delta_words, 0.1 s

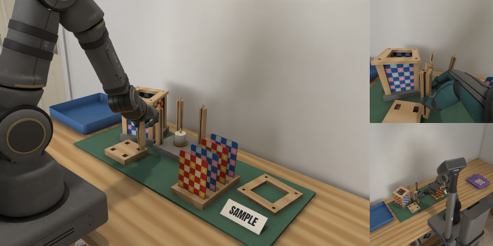R -120 424 919, -33 79 52, 84 0 54, 14, tips 14 26 105, 18 52 106, 4 53 105. Base. Camera 559, 1 41 91, 100 -3 0

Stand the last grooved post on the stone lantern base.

R right 18 away 1 cw 8 close 14t501507498i499495498m500498499 B500500500
